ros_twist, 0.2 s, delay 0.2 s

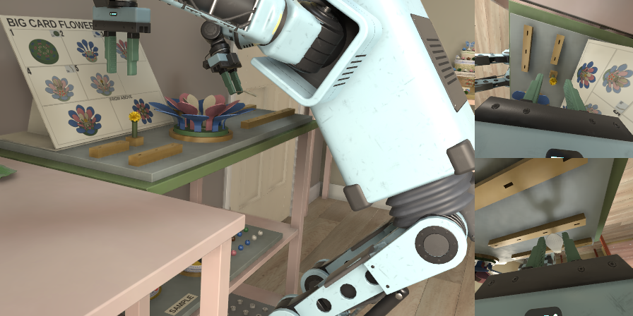R 529 -356 886, -51 9 -86, -13 -99 -3, 33. L 457 287 991, 0 0 -100, 100 1 0, 42. Base. Camera -244 1119 1085, 44 -86 -25, -88 -47 5

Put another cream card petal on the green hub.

right_twist: {linear: {x: -0.034, y: 0.105, z: 0.074}, angular: {x: 0.47, y: -0.08, z: 0.47}}
right_gripper: {position: 0.030}
left_twist: {linear: {x: 0.000, y: 0.000, z: 0.000}, angular: {x: 0.00, y: 0.00, z: 0.00}}
left_gripper: {position: 0.042}
cmd_vel: {linear: {x: 0.000, y: 0.000}, angular: {z: 0.00}}
